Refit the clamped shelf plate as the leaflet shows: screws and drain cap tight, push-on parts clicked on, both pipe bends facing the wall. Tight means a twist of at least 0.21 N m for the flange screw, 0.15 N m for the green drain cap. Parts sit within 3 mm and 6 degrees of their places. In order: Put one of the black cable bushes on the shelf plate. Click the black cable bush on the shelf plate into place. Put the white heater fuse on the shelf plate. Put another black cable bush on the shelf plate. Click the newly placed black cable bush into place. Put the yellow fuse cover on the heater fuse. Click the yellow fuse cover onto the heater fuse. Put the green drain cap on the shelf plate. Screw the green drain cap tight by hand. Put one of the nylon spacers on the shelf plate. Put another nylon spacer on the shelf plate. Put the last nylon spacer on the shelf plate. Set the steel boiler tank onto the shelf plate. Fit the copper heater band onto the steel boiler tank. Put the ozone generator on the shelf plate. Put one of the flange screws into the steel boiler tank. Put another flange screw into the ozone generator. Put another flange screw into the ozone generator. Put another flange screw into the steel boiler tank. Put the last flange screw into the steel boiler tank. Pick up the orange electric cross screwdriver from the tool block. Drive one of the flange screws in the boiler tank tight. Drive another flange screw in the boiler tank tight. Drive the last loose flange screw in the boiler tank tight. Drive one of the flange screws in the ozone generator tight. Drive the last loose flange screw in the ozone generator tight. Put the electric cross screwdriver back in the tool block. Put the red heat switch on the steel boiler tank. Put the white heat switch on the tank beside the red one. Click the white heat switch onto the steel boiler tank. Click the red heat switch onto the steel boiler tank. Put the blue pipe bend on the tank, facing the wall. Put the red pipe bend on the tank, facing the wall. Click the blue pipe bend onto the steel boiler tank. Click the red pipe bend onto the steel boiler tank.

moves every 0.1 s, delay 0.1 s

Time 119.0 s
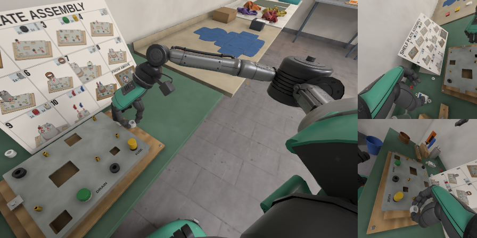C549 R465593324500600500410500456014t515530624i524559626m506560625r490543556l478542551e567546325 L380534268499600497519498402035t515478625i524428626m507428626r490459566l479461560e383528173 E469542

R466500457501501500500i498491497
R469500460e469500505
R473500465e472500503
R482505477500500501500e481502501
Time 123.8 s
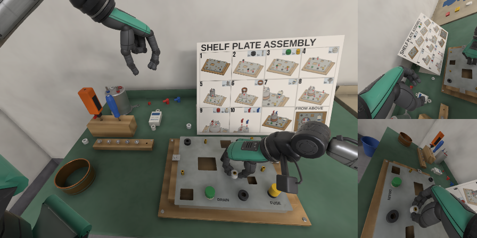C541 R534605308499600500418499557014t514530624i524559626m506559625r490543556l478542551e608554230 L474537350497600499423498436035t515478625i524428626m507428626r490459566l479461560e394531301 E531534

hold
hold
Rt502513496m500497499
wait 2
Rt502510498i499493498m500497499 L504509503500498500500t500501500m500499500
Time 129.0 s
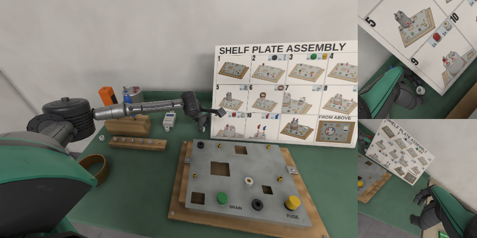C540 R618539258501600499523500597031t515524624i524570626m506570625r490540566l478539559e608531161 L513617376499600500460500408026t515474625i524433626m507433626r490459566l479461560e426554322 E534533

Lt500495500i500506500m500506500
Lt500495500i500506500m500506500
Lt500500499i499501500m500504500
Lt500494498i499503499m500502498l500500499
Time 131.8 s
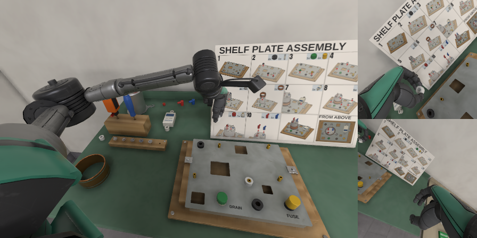C540 R618539258501600499524500597031t515524624i524570626m506570625r490540566l478539559e608531161 L522581347499600500460500408014t515469624i523439625m506440625r490457556l478458551e428545325 E534533

L504534487e502510499
L503525492
L501517496
L500509499
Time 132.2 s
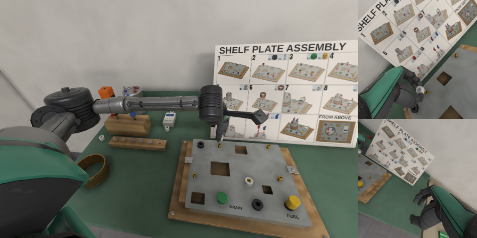C540 R618539258501600500523500597031t515524624i524570626m506570625r490540566l478539559e608531161 L524596341499600500460499408014t515469624i523439625m506440625r490457556l478458551e429550325 E534533

L500503500500500499500
hold
hold
hold
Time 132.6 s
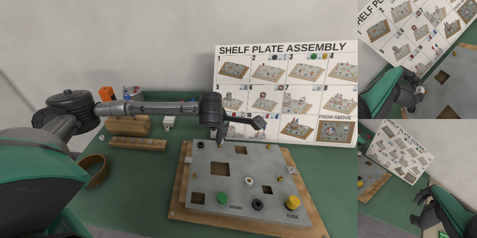C540 R618539258501600499523500597031t515524624i524570626m506570625r490540566l478539559e608531161 L524598341500600500460500408014t515469624i523439625m506440625r490457556l478458551e429551325 E534533

hold
L500500500500500501500
L501501500502500505500
L503503499504501509500
L505505498505501511500
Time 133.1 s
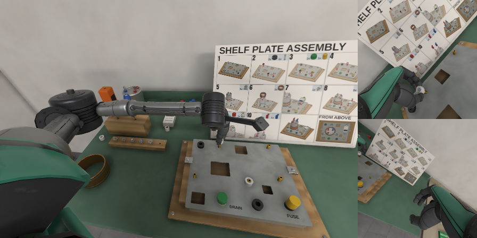C540 R618539258501600499524500597031t515524624i524570626m506570625r490540566l478539559e608531161 L525599341495600501460499408014t515469624i523439625m506440625r490457556l478458551e431551325 E534533

L505506497506500512500
L504504498505500510500
L502504499
L500503500
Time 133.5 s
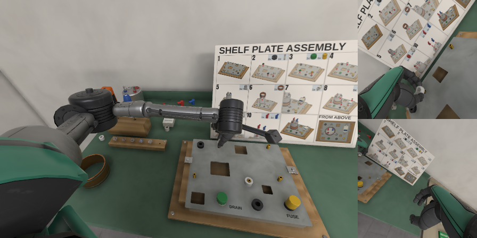C540 R618539258501600499524500597031t515524624i524570626m506570625r490540566l478539559e608531161 L526601341480598508459499409014t515469624i523439625m506440625r490457556l478458551e440552327 E534533

L498502501
L497501501
L497501501
L498500501
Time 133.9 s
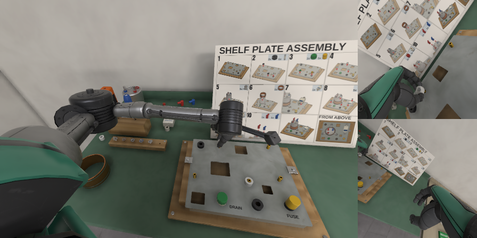C540 R618539258501600500523500597031t515524624i524570626m506570625r490540566l478539559e608531161 L525602341480598508459499409014t515469624i523439625m506440625r490457556l478458551e440552327 E534533

L498500501500500499500
L497500501498500496500
L496500502497500492500
L496500502496500490500
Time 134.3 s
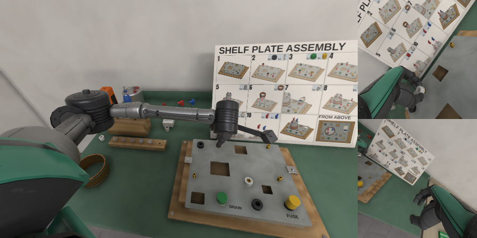C540 R618539258501600500523500597031t515524624i524570626m506570625r490540566l478539559e608531161 L524602341484599506459499409014t515469624i523439625m506440625r490457556l478458551e438552327 E534533

L497501501495500490500
L498502501496500491500
L500504500497500494500
L500505500
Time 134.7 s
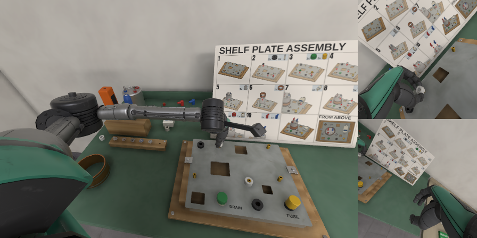C540 R618539258501600500523500597031t515524624i524570626m506570625r490540566l478539559e608531161 L524603341498600501459500409014t515469624i523439625m506440625r490457556l478458551e430553325 E534533

L500505500499499499500
L500505500
L500505500
L500503500
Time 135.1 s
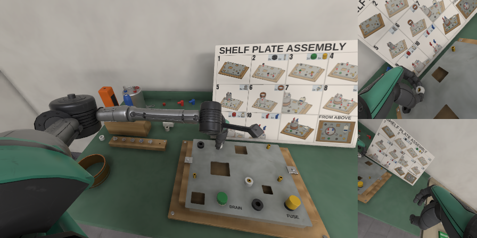C540 R618539258501600499524500597031t515524624i524570626m506570625r490540566l478539559e608531161 L524605341499600500460500408014t515469624i523439625m506440625r490457556l478458551e429553324 E534533

hold
L500500500
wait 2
Lt500493498i500503499m500502499
Lt500501500i500501500m500501500
Li500499500m500499500
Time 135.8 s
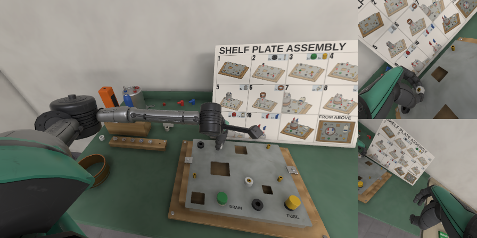C540 R618539258501600500523500597031t515524624i524570626m506570625r490540566l478539559e608531161 L524606341499600500460500408014t515469624i523439625m506440625r490457556l478458551e429554324 E534533

Lt500501500i500498500m500498500
Lt500501500i500497500m500497500
Lt500503500i500497500m500497500
Lt500506500i500494500m500493500r500500503l500501501
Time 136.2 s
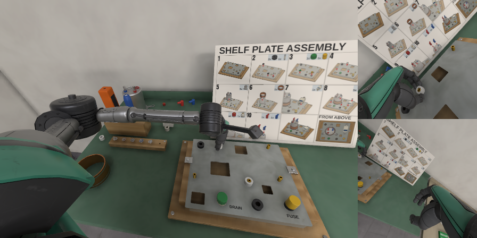C540 R618539258501600499523500597031t515524624i524570626m506570625r490540566l478539559e608531161 L524606341499600500460500408019t514471625i524437625m506437625r490457556l478458551e429554324 E534533

Li500494500r500501504l501502505
Lt501503500i500496500r500503504l500501504
Lr500502505l500501503
Lr500500504l500500502
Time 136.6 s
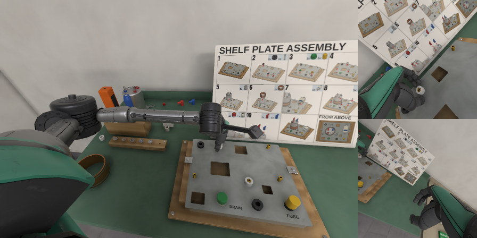C540 R618539258501600499523500597031t515524624i524570626m506570625r490540566l478539559e608531161 L524606341499600500460500408031t514477625i524431625m506431625r490459560l478460555e429554324 E534533

Lr500500504
L499494500t500502500i500497500m500497500l501500502e499494501
L498483500r500500502
L491472502500498500500l500500502
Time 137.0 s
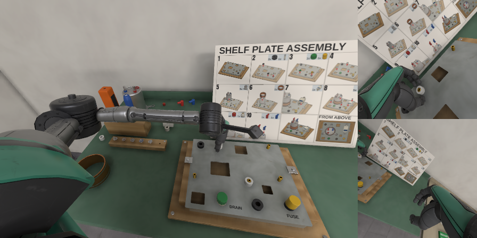C540 R618539258501600499523500597031t515524624i524570626m506570625r490540566l478539559e608531161 L524605341499600500460500408032t515477625i524430625m506430625r490460565l478460557e429553324 E534533

L481465504500495500500
L473460506500493500500
L469458507500493500500
L467457507500492500500
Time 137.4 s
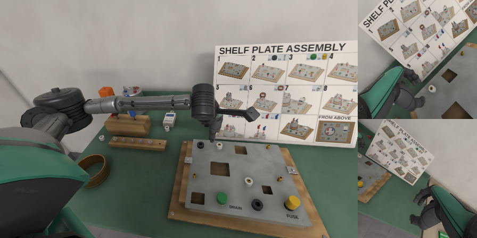C540 R618540258501600499523500597031t515524624i524570626m506570625r490540566l478539559e608531161 L517591343500600500466500406036t515478625i524428625m506428625r490460566l478460559e424547323 E534533

L467457507500492500500
L467457508500492500500
L466458508499492501500
L463463509499491501500
